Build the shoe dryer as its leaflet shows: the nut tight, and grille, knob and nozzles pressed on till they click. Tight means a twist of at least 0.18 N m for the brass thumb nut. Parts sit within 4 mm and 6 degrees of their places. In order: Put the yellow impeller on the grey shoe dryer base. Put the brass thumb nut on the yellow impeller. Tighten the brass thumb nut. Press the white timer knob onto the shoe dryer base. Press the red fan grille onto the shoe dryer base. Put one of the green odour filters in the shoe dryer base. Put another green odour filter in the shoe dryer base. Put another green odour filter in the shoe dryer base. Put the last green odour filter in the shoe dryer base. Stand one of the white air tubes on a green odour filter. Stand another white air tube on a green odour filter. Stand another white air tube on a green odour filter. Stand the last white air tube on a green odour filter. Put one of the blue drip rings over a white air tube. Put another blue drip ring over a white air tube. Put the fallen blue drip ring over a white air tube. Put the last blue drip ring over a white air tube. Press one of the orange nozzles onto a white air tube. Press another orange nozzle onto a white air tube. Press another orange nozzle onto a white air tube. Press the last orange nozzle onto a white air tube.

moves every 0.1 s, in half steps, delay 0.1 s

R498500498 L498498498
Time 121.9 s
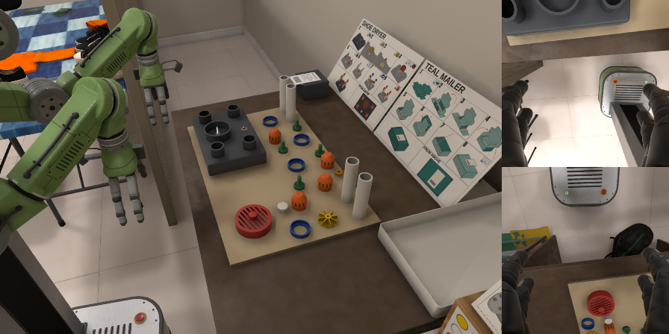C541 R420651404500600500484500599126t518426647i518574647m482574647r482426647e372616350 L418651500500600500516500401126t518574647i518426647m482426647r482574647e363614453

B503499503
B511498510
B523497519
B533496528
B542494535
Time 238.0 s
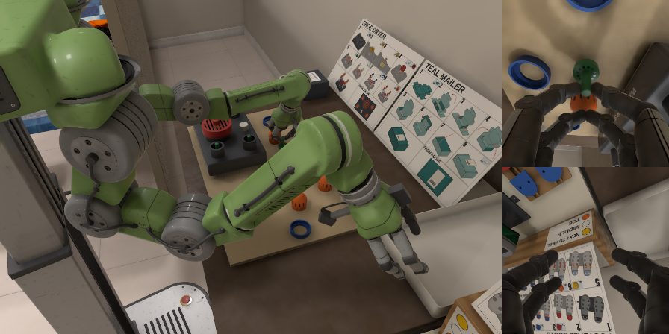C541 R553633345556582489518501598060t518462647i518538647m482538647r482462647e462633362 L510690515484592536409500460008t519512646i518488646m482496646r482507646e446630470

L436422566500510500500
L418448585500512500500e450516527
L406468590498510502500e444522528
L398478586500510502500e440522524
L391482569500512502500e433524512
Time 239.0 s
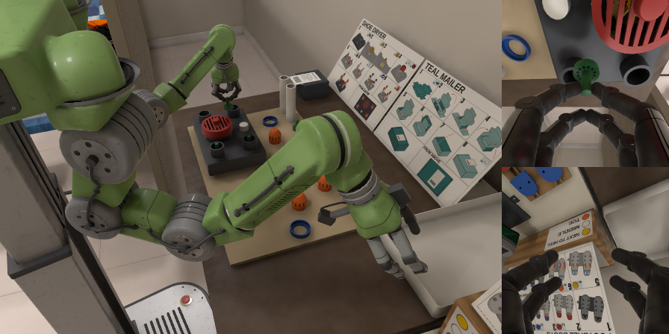C541 R553633345556582489518500598060t518462647i518538647m482538647r482462647e462634362 L461668547494593537402502479008t519512646i518488646m482496646r482507646e413639475

L417518507500504502500
L454526503
L478520501
L494506500500500502500
hold
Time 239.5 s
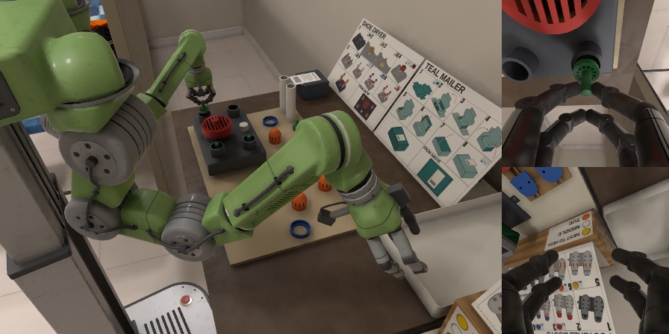C541 R553633345556582489518501598060t518462647i518538647m482538647r482462647e462633362 L442672549495593537401501484008t519512646i518488646m482496646r482507646e402644469

hold
hold
L496500500
L496504498502500502500
L498514498
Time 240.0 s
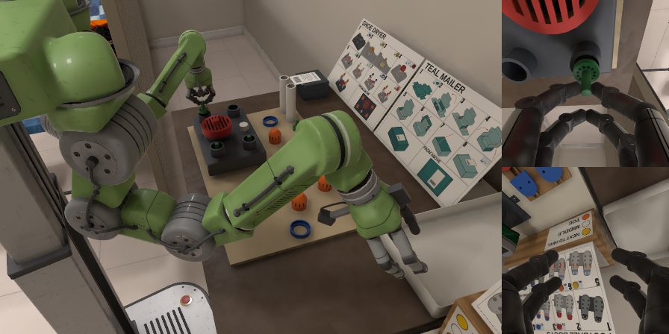C541 R553633345556582489518501598060t518462647i518538647m482538647r482462647e462633362 L442672549494593537401500484008t519512646i518488646m482496646r482507646e402644469

L500522498500500500500
L498516500
hold
hold
hold
hold
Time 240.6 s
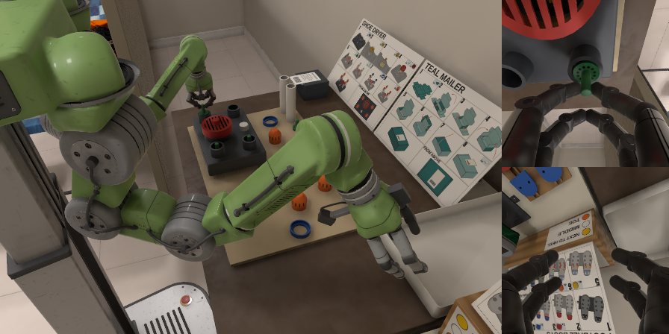C541 R553633345556582489518501598060t518462647i518538647m482538647r482462647e462633362 L442676549494593537401500484008t519512646i518488646m482496646r482507646e402646468

L500516500
L500530500
L498526498
L498516498
L498508500
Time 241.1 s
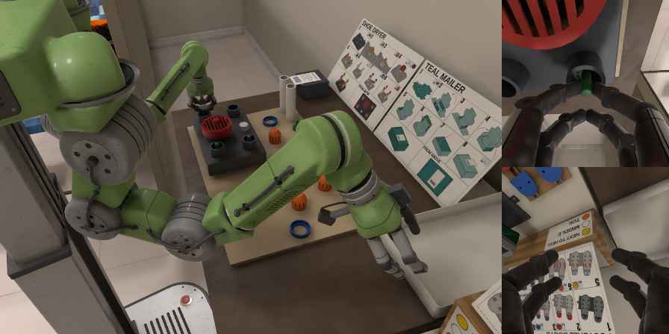C541 R553633345556582489518501598060t518462647i518538647m482538647r482462647e462633362 L442681548493593537401500484008t519512646i518488646m482496646r482507646e401647468

L498502500
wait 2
Lt500496498i500507497m500507497r500494497
L498500500t500501500i500501500m500501500r500499500
Li500499500m500499500r500501500
Lt500501500i500498500m500498500r500501500
Lt500502500i500497500m500498500r500502500
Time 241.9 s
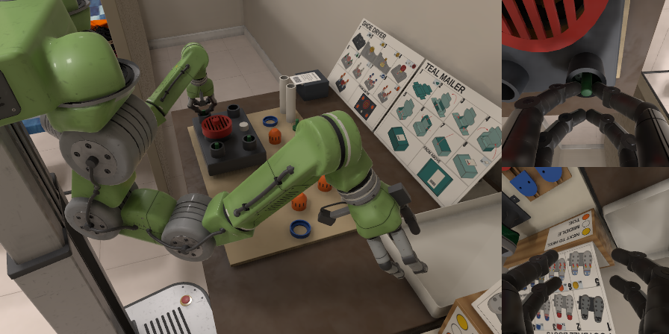C541 R553633345556582489518501598060t518462647i518538647m482538647r482462647e462633362 L442682549494593537401500484010t519514646i518488647m482494647r482508646e401648467

Lt500503500i500497500m500497500r500503500
Lt500507500i500493500m500491500r500508500
L498500498t500509501i500492501m500490500r500508500
Lt500509502i500490501
Lt500509502
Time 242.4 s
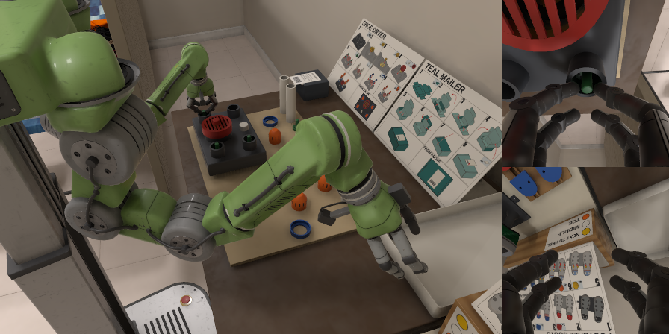C541 R553633345556582489518501598060t518462647i518538647m482538647r482462647e462633362 L442681548494592538401500484016t519517645i518485645m482485646r482516646e401648467

L498500500t500513502i500488501m500494500r500505500
L498482500t500514502i500487502
L504462496500502500500t500514502i500487502
L539450485502504500500t500500501i500500501
L574456471504506500500t500493500i500505500
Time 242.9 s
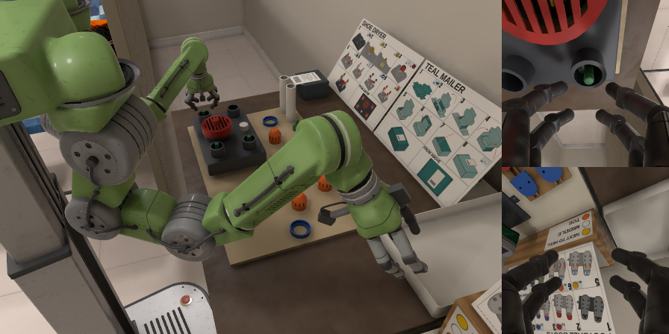C541 R553633346556582489518501598060t518462647i518538647m482538647r482462647e462633362 L443676548494592538401500485044t519531647i518471647m482479646r482521646e402646468

L599476462504508500500t500491499i500507499
L609498461504508500500
L611512463504510500500i500502500
L612518469504512498500
L613520481506512498500
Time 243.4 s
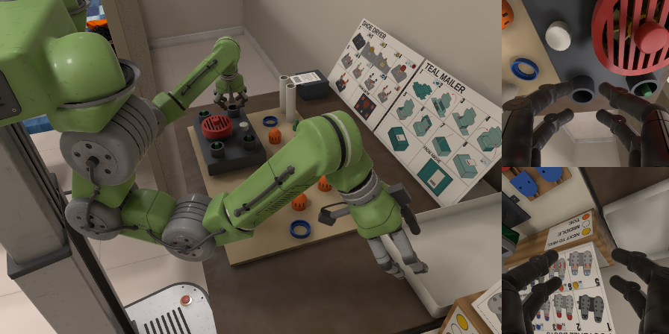C541 R553633345556582489518501598060t518462647i518538647m482538647r482462647e462633362 L472673538496591542400499492028t519522646i518478646m482478647r482522646e413642470

L615520493506512498500
L616518506506512496500
L615518516506512496500
L612520527506512496500
L610520533504512496500
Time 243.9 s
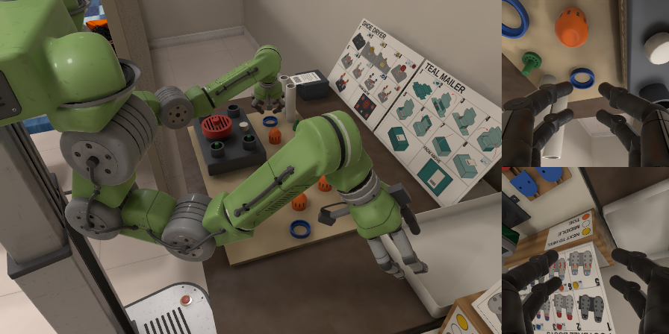C541 R553633345556582489518501598060t518462647i518538647m482538647r482462647e462633362 L504679539500588547400499502028t519522646i518478647m482478647r482522646e433637475

L600526535504510496500
L588532532504508496500
L559534522504508496500
L529530512
L508518505
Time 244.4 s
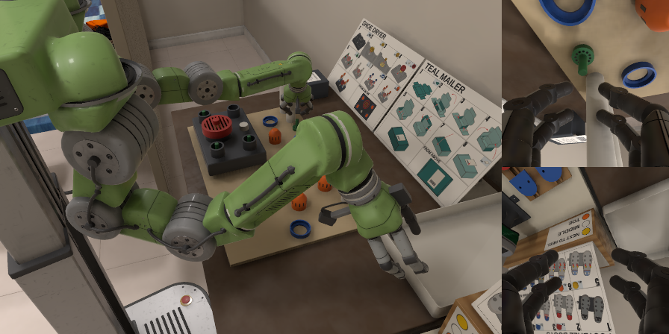C541 R553633345556582489518501598060t518462647i518538647m482538647r482462647e462634362 L527688547503587549400498509028t519522646i518478647m482478647r482522646e454624483

hold
L496500502
hold
L498502502t500498500i500503500m500503500r500498500
L498512502t500496500i500505500m500505500r500496500
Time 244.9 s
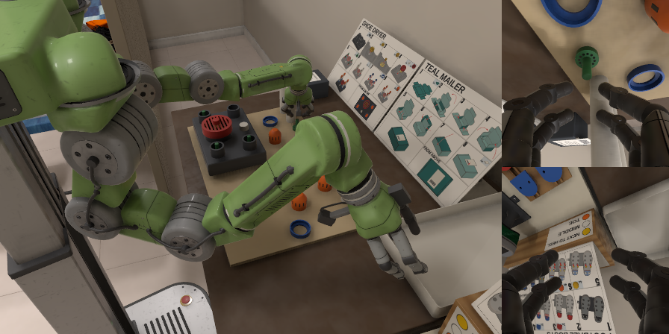C541 R553633345556582489518501598060t518462647i518538647m482538647r482462647e462633362 L528689547505587550400500510028t519522646i518478647m482478647r482522646e455623484

L496524502t500496500i500505500r500496500
L494528502t500496500i500505500m500505500r500496500
L496522502t500496500i500505500m500505500r500496500
L496512500t500496500i500505500m500505500r500496500
Lt500496500i500505500m500505500r500496500
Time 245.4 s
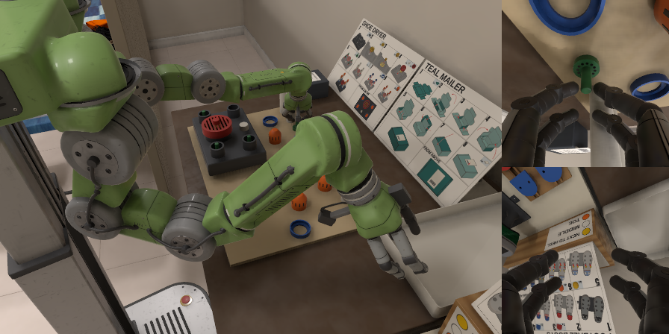C541 R553633345556582489518501598060t518462647i518538647m482538647r482462647e462633362 L528695548505587550400500510014t519515646i518485647m482486647r482516646e456623484

Lt500496500i500505500m500505500r500496500
Lt500501500i500501500m500505500r500496500
Lm500505500r500495500
Lm500505500r500495500
Lm500504500r500495500
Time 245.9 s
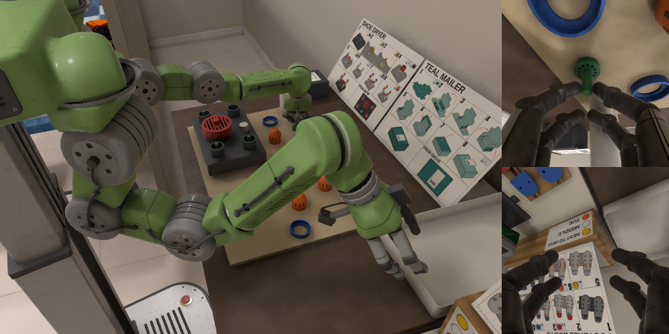C541 R553633345556582489518501598060t518462647i518538647m482538647r482462647e462633362 L528696548505587550400500510012t519515647i518487647m482493647r482510646e456624484

Lr500495500
Lt500497499i500506498m500505498r500496498
Lt500493498i500512496m500510495r500491496
Lt500490496i500515493m500515492r500487493
Li500514494m500514493
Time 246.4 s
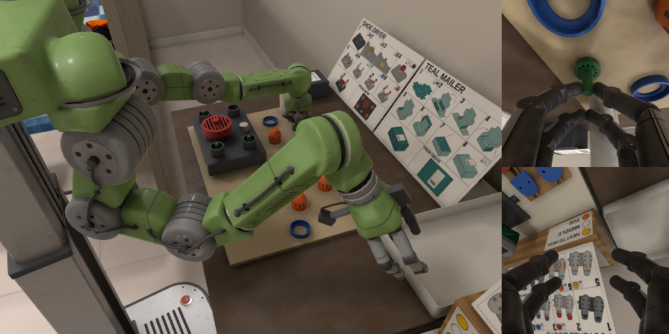C541 R553633345556582489518501598060t518462647i518538647m482538647r482462647e462633362 L528696548505587550400500510008t519514646i518490647m482495647r482507646e456624484

Lt500490496
hold
L496496498
hold
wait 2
L496478500
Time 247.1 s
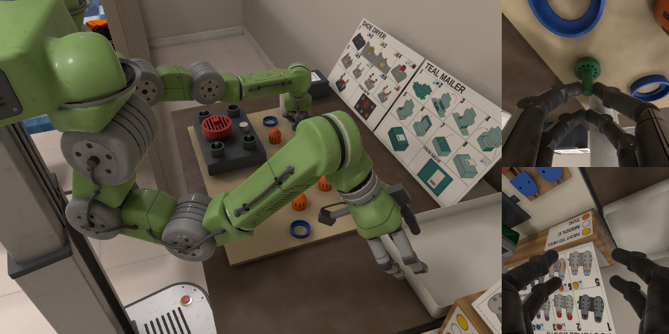C541 R553633345556582489518501598060t518462647i518538647m482538647r482462647e462633362 L528695547505587550400500510008t519514646i518490646m482495646r482506646e456624484

L488454497500502500500
L465436490500506500500
L435430480498508500500e431548475
L410438472498510500500e420560471
L394452471498512502500
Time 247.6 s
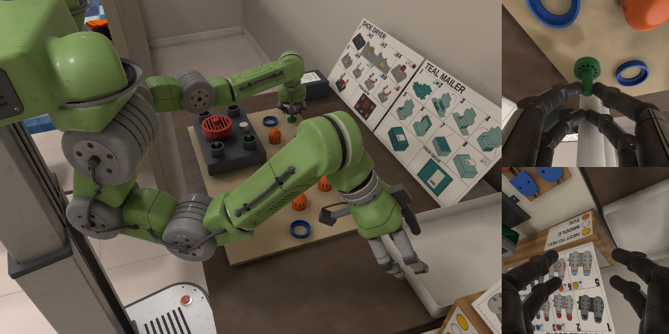C541 R553633345556582489518501598060t518462647i518538647m482538647r482462647e462633362 L521683545507587549401501514008t519514646i518490646m482495646r482506646e446631481

L385464484498514504500
L382464500498514504500
L384466524498514504500
L389468545498514504500
L398474557498512504500
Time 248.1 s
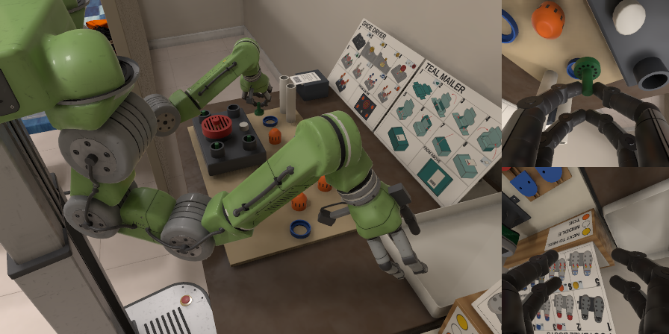C541 R553633345556582489518500598060t518462647i518538647m482538647r482462647e462633362 L491672542514588546404500527008t519514646i518490646m482495646r482506646e421642474

L408484562498510502500
L433502548498506502500
L460518527
L481518511
hold
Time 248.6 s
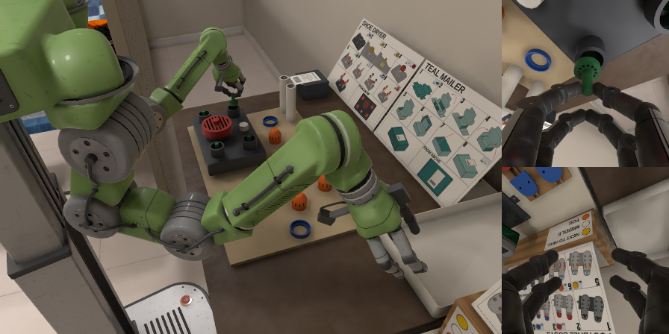C541 R553633346556582489518501598060t518462647i518538647m482538647r482462647e462633362 L471670555516589543406500535008t519514646i518490646m482495646r482506646e412644476

L498500498
hold
hold
hold
L498502500500502500500
L500504500
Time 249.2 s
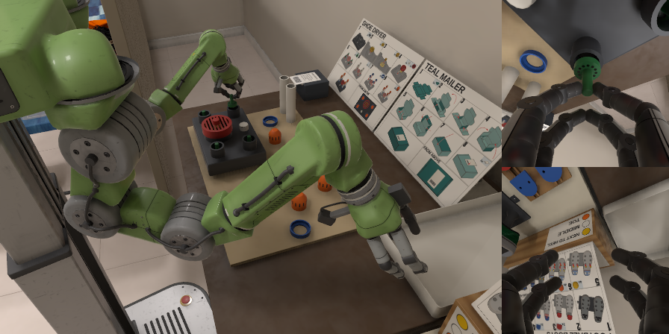C541 R553633345556582489518501598060t518462647i518538647m482538647r482462647e462633362 L470671556516589544406499535008t519514646i518490646m482495646r482506646e411644476

L500514500
L498522500
L496516500
hold
hold
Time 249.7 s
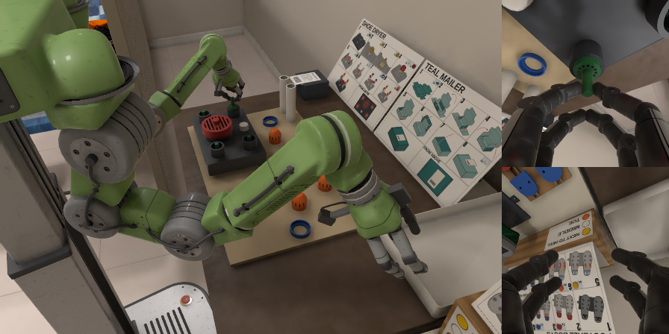C541 R553633345556582489518501598060t518462647i518538647m482538647r482462647e462633362 L470674556516588544407500536008t518514646i518490646m482495646r482506646e411646476

L496492498
L496480498
L498482498504500498500
L498490498506500498500
hold
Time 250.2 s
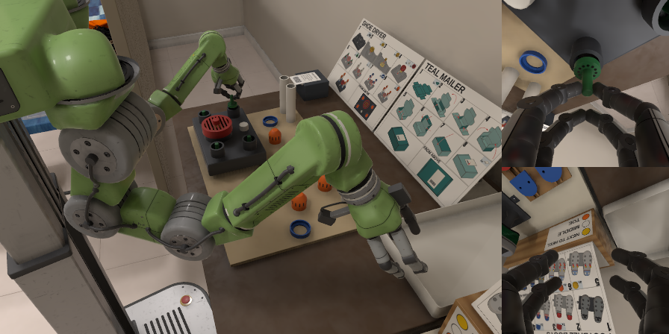C541 R553633346556582489518501598060t518462647i518538647m482538647r482462647e462633362 L470672556516588544407499536008t519514646i518490646m482495646r482506646e411645475

L498498500502500498500
hold
hold
hold
hold
L502502498501500514500
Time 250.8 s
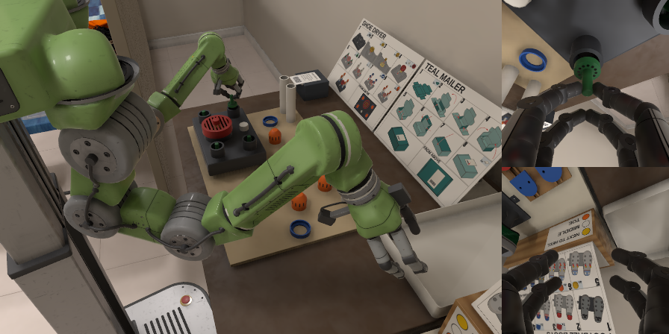C541 R553633345556582489518501598060t518462647i518538647m482538647r482462647e462633362 L470671556517587546407499536008t519514646i518490646m482495646r482506646e410646475

L506504498504498526500
L506506500505498520500
L504510498501500510500
L506508494
L508504495
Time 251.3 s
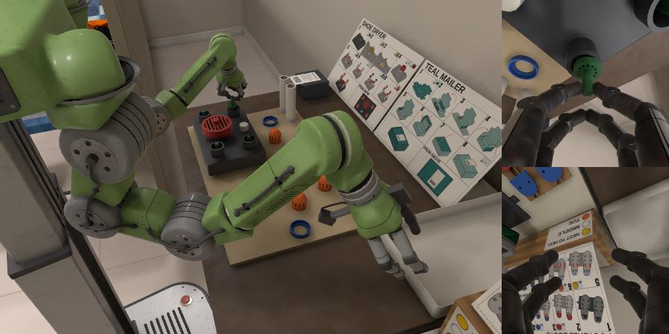C541 R553633345556582489518501598060t518462647i518538647m482538647r482462647e462633362 L471673556504588548407486535008t519514646i518490646m482495646r482506646e415644476

L502504498498500496500
L494504502497500490500
L488504503495500484500
L486502505493500480500
L488502503495500486500
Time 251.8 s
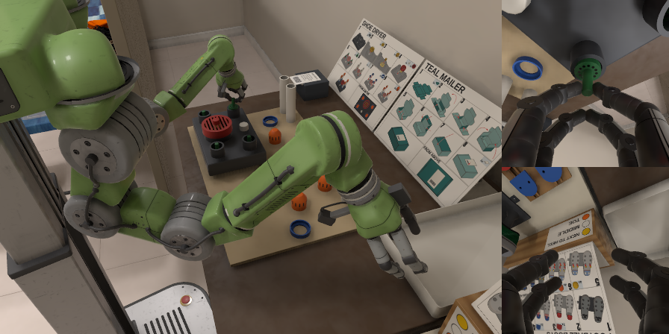C541 R553633345556582489518501598060t518462647i518538647m482538647r482462647e462633362 L471675555510588546407492535008t518514646i518490646m482495646r482506646e413645476

hold
hold
hold
hold
hold
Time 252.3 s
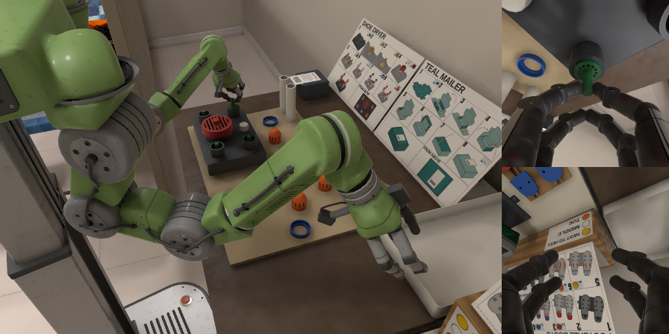C541 R553633345556582489518501598060t518462647i518538647m482538647r482462647e462633362 L470675556516588544406499535008t518514646i518490646m482495646r482506646e411646475

L498500498
hold
L498500500
hold
hold
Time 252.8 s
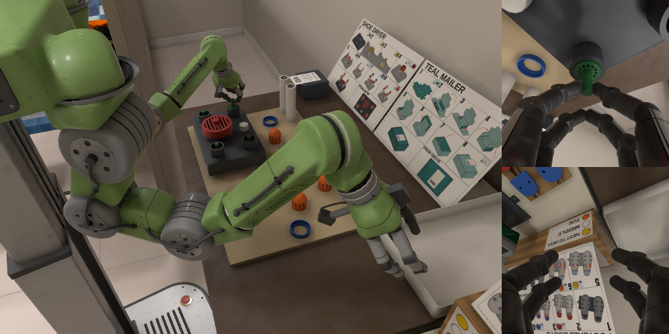C541 R553633345556582489518501598060t518462647i518538647m482538647r482462647e462633362 L470675556516588544406499535008t518514646i518490646m482495646r482506646e411646475

hold
L498514498
L498528498
L498528500
L498518500
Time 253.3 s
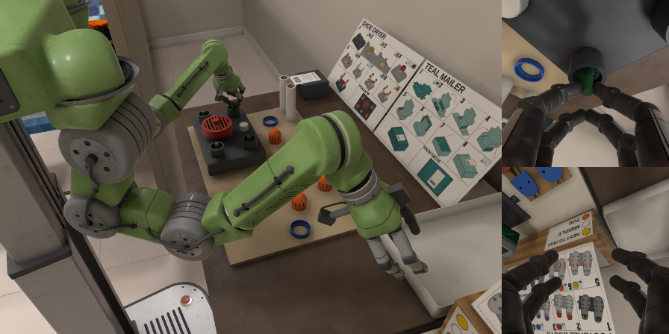C541 R553633345556582489518501598060t518462647i518538647m482538647r482462647e462633362 L470679556516588544406499535008t518514646i518490646m482495646r482506646e410647475

L498508500
hold
Li500512495
hold
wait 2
L498500498t500493498i500509497m500509496r500491496
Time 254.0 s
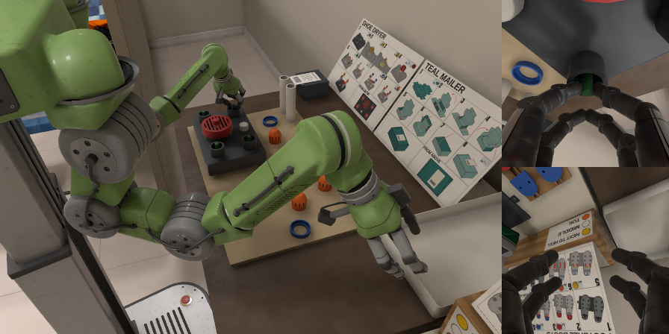C541 R553633345556582489518501598060t518462647i518538647m482538647r482462647e462633362 L470681556516588544406499535008t518513646i518490647m482495646r482506646e410648474

Lt500498499i500503499m500503499r500497499
L498500500t500501500i500499500m500499500r500501500
Lt500501500m500499500r500501500
Lt500502500i500498500m500498500r500502500
Lt500503500i500497500m500498500r500502500
Lt500507500i500492500m500493500r500507500
Lt500508501i500491500m500490500r500508500
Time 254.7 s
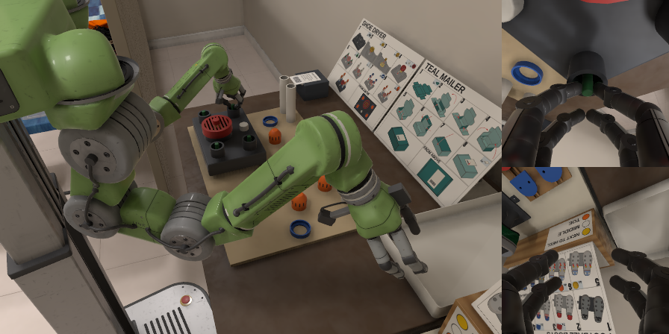C541 R553633345556582489518501598060t518462647i518538647m482538647r482462647e462633362 L470681556516588544406499535010t518515646i518489646m482493647r482509647e410648474

Lt500509501i500490501m500491500r500507500
Lt500511502i500489502
Lt500512503i500487503r500502500
Lt500508503i500489503
L500492498t500512503i500482503m500494500r500507500
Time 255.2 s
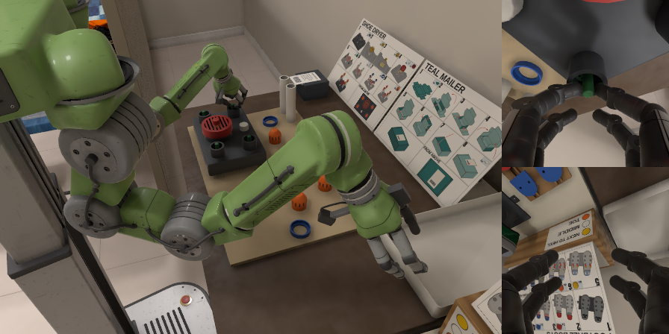C541 R553633345556582489518501598060t518462647i518538647m482538647r482462647e462633362 L470681556515588544406499535012t518516644i518488644m482483647r482517647e410648474

L504470498498500500500t500520503i500474502m500488500r500512500
L520450501496500500500t500520502i500474501r500511500
L558432506494500502500t500505500i500491500
L588428508490500503500t500496500i500503500
L606434509486500503500i500507500
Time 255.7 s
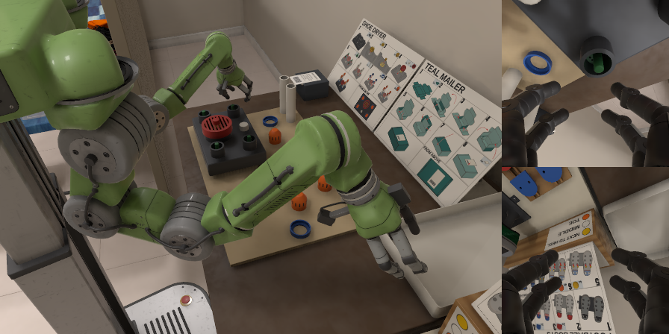C541 R553633345556582489518501598060t518462647i518538647m482538647r482462647e462633362 L477672556515590542406499535058t518536647i518463647m482471647r482529647e416642479

L612444509486500505500
L614458509486500505500
L614474507486500503500
L602494507490502501500i500501500
Re502498500 L590508506492502499500e574432533
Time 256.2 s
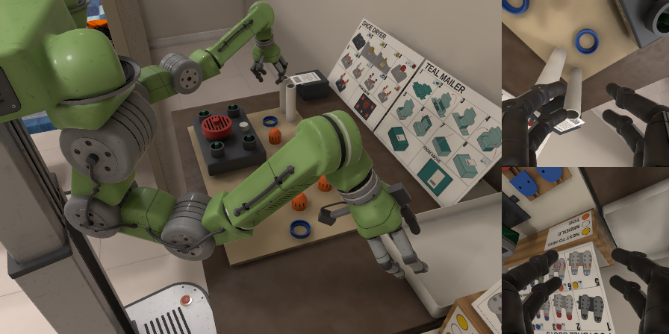C541 R553633346556582489518501598060t518462647i518538647m482538647r482462647e462633362 L507660559510595529406499535045t518530647i518469647m482470647r482530647e442618494

L566520504494500500500
L534528502
L512522501
L500510500
L498500500
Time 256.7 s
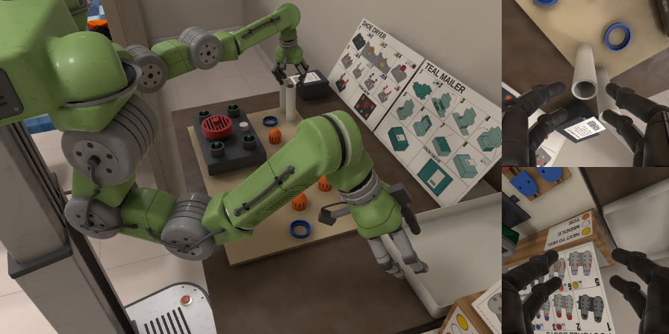C541 R553633345556582489518501598060t518462647i518538647m482538647r482462647e461633362 L523665560508597524406499535045t518530647i518470647m482470647r482530647e454606499

hold
L498502500t500497500i500502500m500502500r500498500
L498516498t500492500i500507500m500508500r500493500
L496534494t500487500i500512500m500512500r500488500
L494540494t500487500i500512500m500513500r500488500
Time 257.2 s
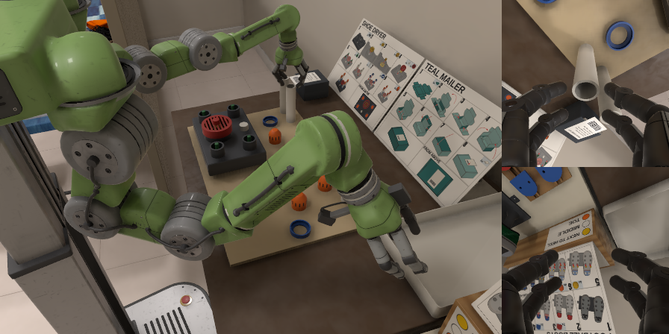C541 R553633345556582489518501598060t518462647i518538647m482538647r482462647e461633362 L523666560509596525406500535039t518527647i518472647m482473647r482528647e454607499

L496536498t500494500i500511500m500506500r500489500
L498522500t500495500i500505500m500506500r500495500
L496508498t500496499i500503499m500505499r500497499
Lt500487495i500514494m500517493r500485494
L496502498498500500500t500480490i500526487m500527486r500474487
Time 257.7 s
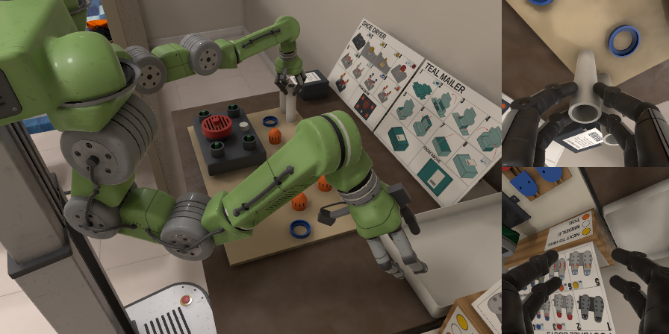C541 R553633345556582489518501598060t518462647i518538647m482538647r482462647e461633362 L523674559509596525406500535016t519515647i518483647m482484647r482516647e454610499

L498500500i500526487m500527486r500474487
hold
Lt499481490i500529485m500528485r500473486
Lt499480490i500530484m500529485r500472485
L496478500
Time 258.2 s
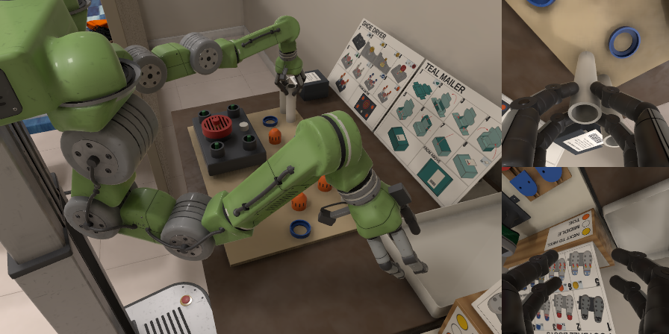C541 R553633345556582489518501598060t518462647i518538647m482538647r482462647e461633362 L523674559509597524406500535012t519512646i518485646m482487646r482514646e454609499

L494450500
L472420498m500526486
L442404494500500500500i500529485m500524486r500474486
L408416490498500500500t497482491i500527486m500522488r500477488
L380438490496500502500e427530487
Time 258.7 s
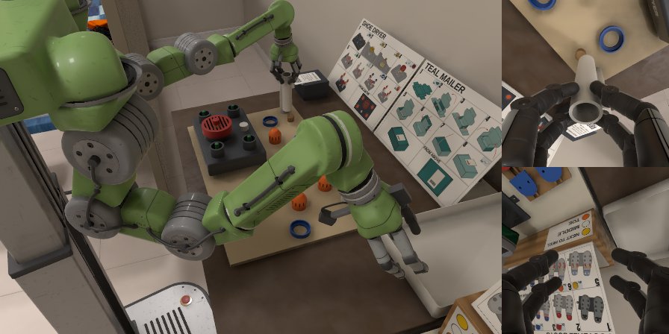C541 R553633346556582489518501598060t518462647i518538647m482538647r482462647e461633362 L517659559509597524406500535011t521512646i518485646m482490645r482512645e449609498

Re504504500 L366456489494500502500i501527486m501521490r501478489e425530485
L364460489494500504500e425522483
Re502502500 L368468489494500504500e427510481
L376476490494500504500t497483492i501527486m501521490r501478489
L406496490i501527486m501521490r501478489
